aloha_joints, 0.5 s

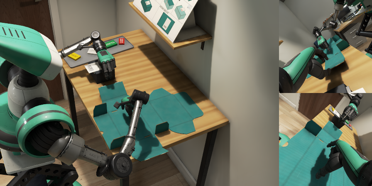R joints 54 24 -50 96 72 -79 -36, 468 13 45, 0 -2 -100, 3 100 -2, 72, tips 15 -12 123, 15 106 123, 6 44 74, -10 40 66, -21 39 59. L joints 33 46 -7 81 111 -98 -78, 471 273 97, -1 -46 -89, 2 89 -46, 31, tips 15 -24 124, 23 -70 125, 6 -70 125, -10 -40 66, -21 -39 59. Torso joints 224. Base. Camera -45 -1075 1255, 35 66 -66, 89 -45 2
[0.584, 0.796, -0.128, 1.419, 1.944, -1.708, -1.369, 0.32, 0.015, -0.024, 0.124, 0.023, -0.070, 0.125, 0.006, -0.070, 0.125, -0.010, -0.040, 0.066, -0.021, -0.039, 0.059, 0.944, 0.425, -0.878, 1.680, 1.248, -1.372, -0.625, 0.75, 0.015, -0.012, 0.123, 0.015, 0.106, 0.123, 0.006, 0.044, 0.074, -0.010, 0.040, 0.066, -0.021, 0.039, 0.059, 0.224, 0.000, 0.000, 0.000]

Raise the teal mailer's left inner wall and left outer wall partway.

[0.593, 0.772, -0.144, 1.364, 1.930, -1.713, -1.423, 0.33, 0.015, -0.023, 0.124, 0.023, -0.070, 0.125, 0.006, -0.070, 0.125, -0.010, -0.040, 0.066, -0.021, -0.039, 0.060, 0.906, 0.423, -0.896, 1.648, 1.225, -1.326, -0.666, 0.75, 0.015, -0.012, 0.123, 0.015, 0.106, 0.123, 0.006, 0.044, 0.074, -0.010, 0.041, 0.065, -0.021, 0.039, 0.059, 0.224, 0.000, 0.000, 0.000]
